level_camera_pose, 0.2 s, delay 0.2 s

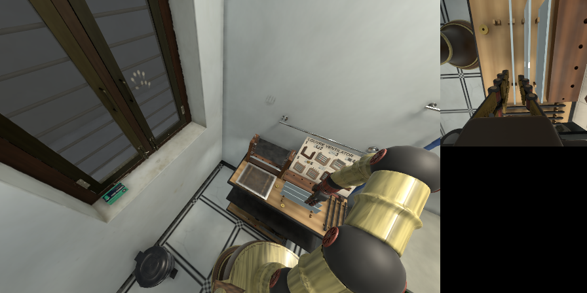R 561 927 324, 0 100 1, 55 -1 83, 20. Base. Camera 1052, 0 77 64, 100 0 0
R640732331500600501555499583020 B500500500

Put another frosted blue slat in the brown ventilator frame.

R640735331500600501555499583020
